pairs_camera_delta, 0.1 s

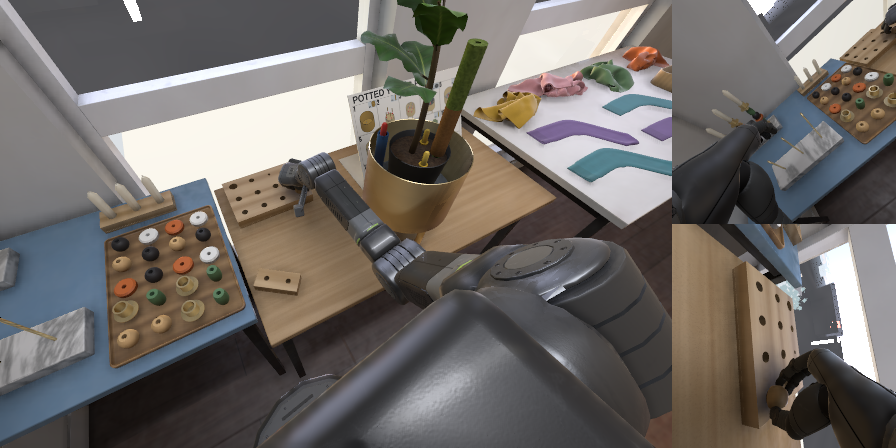R -112 -115 869, 17 14 98, -93 -31 21, 23, tips 15 27 124, 23 67 125, 5 64 125, -10 40 58, -21 40 53. L -548 212 259, -1 61 80, 36 74 -56, 96, tips 15 31 112, 21 -124 112, 4 -125 113, -13 -125 110, -29 -121 89. Base. Head -36 52. Camera 681, 2 -60 -80

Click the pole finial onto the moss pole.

R: position x=+0 y=-9 z=-14 grip=-15 thumb thumb_x=+2 thumb_y=+23 thumb_z=-7 index index_x=-2 index_y=-12 index_z=-3 middle middle_x=+0 middle_y=-11 middle_z=-4 ring ring_x=+0 ring_y=+0 ring_z=-1 little little_x=+0 little_y=+1 little_z=-2 | L: position x=+0 y=+0 z=+0 rotation rx=+0.1 ry=+0.0 rz=+0.0 thumb thumb_x=+0 thumb_y=+0 thumb_z=+0 index index_x=+0 index_y=+0 index_z=-1 middle middle_x=+0 middle_y=+0 middle_z=+0 little little_x=+0 little_y=+0 little_z=+0 | base forward=+0 left=+0 turn_left=+0.0 | head pan=+0.1 tilt=+0.0
